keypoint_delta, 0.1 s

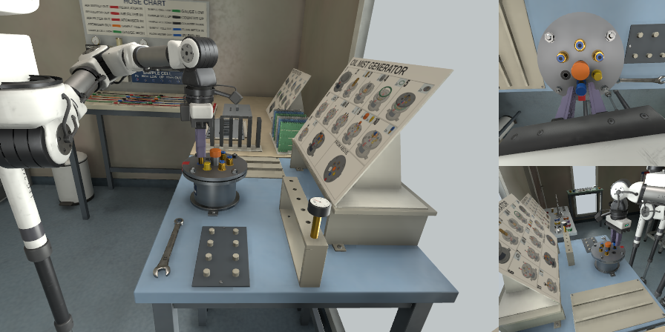R -108 248 654, 0 100 0, 24 0 -97, 24. Camera 1237, 2 40 92, 100 -5 0

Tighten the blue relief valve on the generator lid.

R500502500504500476496500524
